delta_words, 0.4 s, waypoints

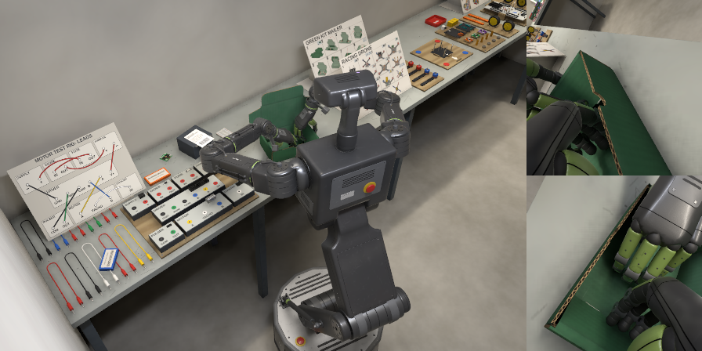R 165 1319 1619, 30 95 11, -88 32 -34, 37, tips 15 22 124, 21 73 125, 4 76 124, -12 73 121, -28 75 109. L 49 1345 1551, -7 97 24, -94 2 -35, 56, tips 13 -14 124, 21 -85 125, 4 -84 125, -13 -86 122, -26 -84 110. Base. Camera 2212, -2 69 72, 100 3 0

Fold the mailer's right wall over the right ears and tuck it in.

R right 4 down 18 away 1 tipnear 2 tipleft 3 close 30t503537488i500478495m500487498r500494500l500494500 L left 3 down 12 near 2 tipnear 1 tipleft 1 open 3t502504500i501501500m500500500r500500500l499497499 B500500500
